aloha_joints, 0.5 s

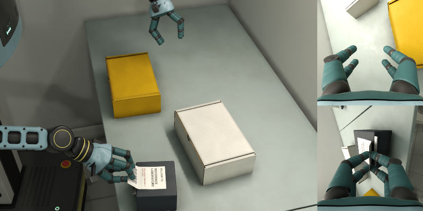R joints 78 97 -106 117 -147 22 56, 495 -428 101, 77 3 -64, -64 -2 -77, 0, tips 19 -6 130, 19 6 129, -19 5 130, -19 -6 130. L joints 83 36 -82 79 92 -60 32, 622 94 186, 31 -44 -84, -93 6 -37, 58, tips 19 37 131, 19 -37 132, -19 -37 131, -19 37 131. Torso joints 679. Base. Camera 576 -1136 1003, 0 73 -68, 100 -1 -1
[1.454, 0.632, -1.440, 1.374, 1.604, -1.055, 0.551, 0.52, 0.019, 0.037, 0.131, 0.019, -0.037, 0.132, -0.019, -0.037, 0.131, -0.019, 0.037, 0.131, 1.363, 1.693, -1.855, 2.039, -2.564, 0.384, 0.975, 0.00, 0.019, -0.006, 0.130, 0.019, 0.006, 0.129, -0.019, 0.005, 0.130, -0.019, -0.006, 0.130, 0.679, 0.000, 0.000, 0.000]

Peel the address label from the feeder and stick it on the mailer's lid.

[1.454, 0.633, -1.440, 1.375, 1.604, -1.055, 0.552, 0.52, 0.019, 0.037, 0.131, 0.019, -0.038, 0.131, -0.019, -0.037, 0.131, -0.019, 0.037, 0.131, 1.391, 1.667, -1.704, 2.020, -2.243, 0.497, 0.711, 0.00, 0.019, 0.002, 0.127, 0.019, -0.005, 0.125, -0.019, -0.005, 0.125, -0.019, 0.006, 0.124, 0.679, 0.000, 0.000, 0.000]
